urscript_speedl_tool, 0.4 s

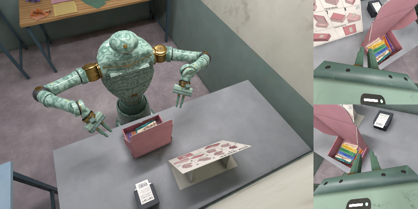R -262 944 430, 61 73 -31, -49 4 -87, 24. L 144 945 613, -21 72 -66, -97 -4 26, 12. Base. Camera 2039, 1 84 55, 100 -1 0

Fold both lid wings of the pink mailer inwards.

speedl(in_tool([0.001, 0.056, 0.033, 0.46, 0.08, -0.52]), a=5) # right
rq_move(213) # right
speedl(in_tool([0.010, -0.073, 0.038, -0.44, 0.08, 0.49]), a=5) # left
rq_move(243) # left
set_base([0.000, 0.000, 0.000])
